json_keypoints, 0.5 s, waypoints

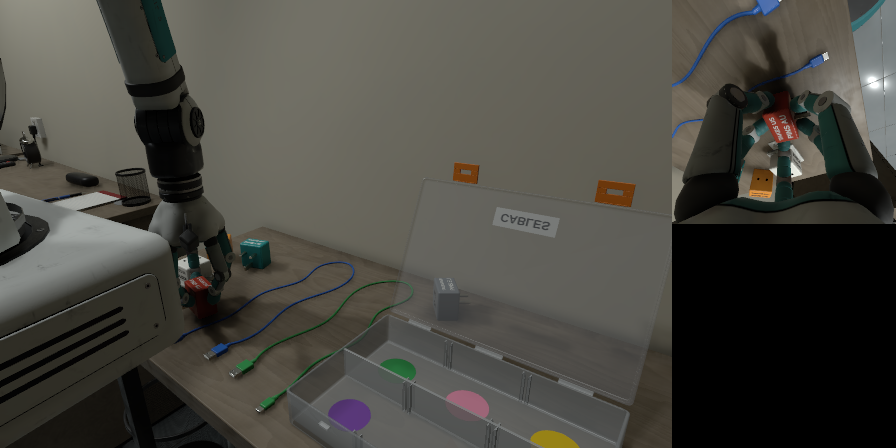R 376 178 802, 0 0 -100, -1 100 0, 44, tips 0 -32 147, 23 -7 146, 15 19 146, -20 27 146, -24 -8 147. Base. Camera 14 -338 1120, 77 54 -35, 56 -83 -4
{"arm": {"points": [376.5, 177.6, 922.0, 376.3, 145.6, 802.1, 375.9, 209.5, 802.0], "thumb": [0.0, -31.9, 146.5], "index": [23.5, -6.9, 146.2], "middle": [14.8, 19.2, 145.8], "ring": [-19.9, 27.3, 146.5], "little": [-23.8, -7.7, 146.9]}, "base": [0.0, 0.0, 0.000]}

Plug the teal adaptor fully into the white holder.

{"arm": {"points": [386.8, 178.3, 955.7, 379.9, 133.2, 835.6, 386.7, 224.6, 835.9], "thumb": [0.0, -44.6, 146.7], "index": [40.2, -12.7, 146.3], "middle": [25.0, 34.1, 146.6], "ring": [-26.9, 37.1, 146.9], "little": [-40.6, -13.2, 146.4]}, "base": [-0.1, 0.1, 0.000]}
